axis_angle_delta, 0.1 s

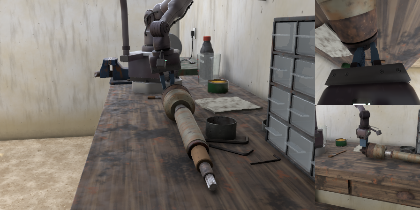R 216 -360 978, 7 15 -99, -86 -49 -14, 17. Camera 626 -1290 1169, -42 87 -25, 90 43 -2

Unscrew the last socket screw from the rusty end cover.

position: -0.2 -0.1 -0.1; rotation: 0.50 -0.86 -0.11 8.6; gripper: 2.4
